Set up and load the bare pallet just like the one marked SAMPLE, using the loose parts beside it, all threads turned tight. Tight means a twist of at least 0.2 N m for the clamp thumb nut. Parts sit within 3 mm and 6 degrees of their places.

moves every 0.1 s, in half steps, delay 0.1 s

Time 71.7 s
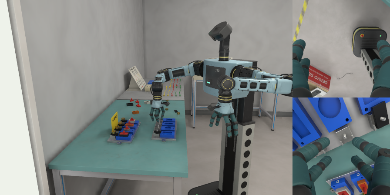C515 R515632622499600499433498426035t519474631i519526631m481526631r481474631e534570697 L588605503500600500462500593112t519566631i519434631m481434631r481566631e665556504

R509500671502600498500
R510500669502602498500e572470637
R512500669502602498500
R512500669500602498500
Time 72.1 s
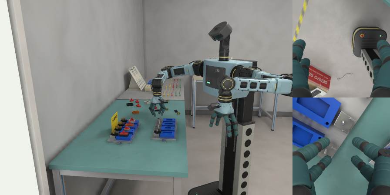C515 R516632645498600499406498466035t519474631i519526631m481526631r481474631e541568714 L588605503500600500462500593112t519566631i519434631m481434631r481566631e665556504

R512504669500600498500
R510506669500600498500
R510512669502600498500
R510516667502600498500
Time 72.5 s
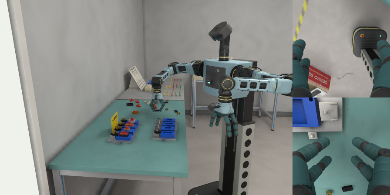C515 R517633675499600500404499528035t519474631i519526631m481526631r481474631e561560736 L588605503500600500462500593112t519566631i519434631m481434631r481566631e665556504

R510520667502600498500
R510522667500600498500
R510520667500600500500
R510520667502598500500e571470521
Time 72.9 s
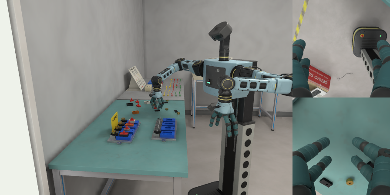C515 R518636702500600499433501575035t519474631i519526631m481526631r481474631e576553743 L588605503500600500462500593112t519566631i519434631m481434631r481566631e665556504

R510520654502592500500e558480515
R509520638502582500500
R507516605502562500500
R505510572502544500500
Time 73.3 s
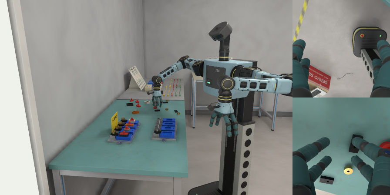C515 R519639724500600499475501597035t519474631i519526631m481526631r481474631e584551745 L588605503500600500462500593112t519566631i519434631m481434631r481566631e665556504

R505506542
hold
R503500507
hold
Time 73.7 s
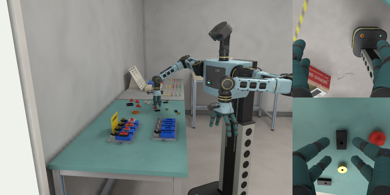C515 R519640729500600500485500599035t519474631i519526631m481526631r481474631e585550746 L588605503500600500462500593112t519566631i519434631m481434631r481566631e664556504

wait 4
R502498498
hold
hold
hold
R502518500500502502500
R502538500
R502552500
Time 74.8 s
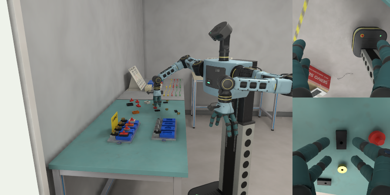C515 R519642729500600500485500599035t519474631i519526631m481526631r481474631e584550745 L588605503500600500462500593112t519566631i519434631m481434631r481566631e664556504

R502554500
R502544500
R502532500
hold
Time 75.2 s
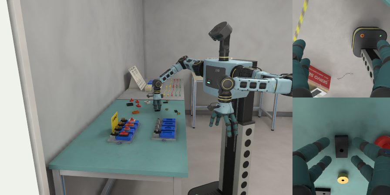C515 R519650729500600500486500599035t519474631i519526631m481526631r481474631e581552745 L588605503500600500462500593112t519566631i519434631m481434631r481566631e665556504

hold
R504502501
Rt500505500i500494500m500494500r500506500
Rt500512500i500488500m500487500r500512500
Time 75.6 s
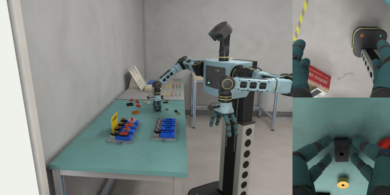C515 R519651729500600500486500599035t519474631i519525631m481526631r481474631e580552745 L588605503500600500462500593112t519566631i519434631m481434631r481566631e665556504

Rr500512500
Rt500502500i500495499m500495499r500505499
Rt500506497i500487495m500488495r500512495
Rt500513493i500477488m500477488r500522489
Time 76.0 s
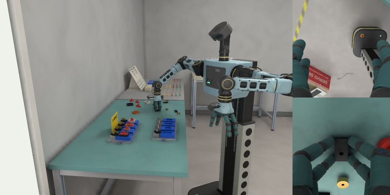C515 R519651729500600500486500599021t519481631i519519632m481519632r481482632e580552745 L588605503500600500462500593112t519566631i519434631m481434631r481566631e664556504

Rt500518492i500473486m500473486r500527486
Rt500517493
Rt500516493
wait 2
R500486498
